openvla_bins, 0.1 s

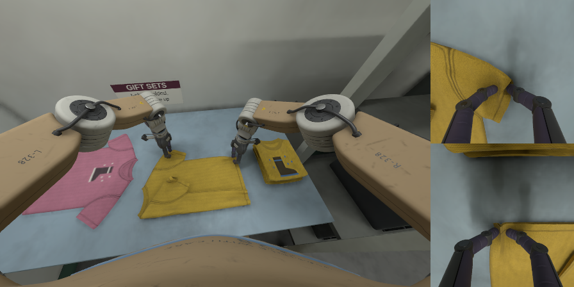R 92 72 707, -14 62 78, 12 79 -60, 11, tips 0 -14 146, 0 14 146. L -231 45 727, 0 61 79, -12 -79 60, 14, tips 0 15 146, 0 -15 146. Base. Head 0 52. Camera 619, 0 -61 -79

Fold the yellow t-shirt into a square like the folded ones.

128 129 127 128 128 128 6 128 128 128 128 127 128 128 130 127 128 128 128 13 128 126 128 128 130 128 128 128 128 128 128
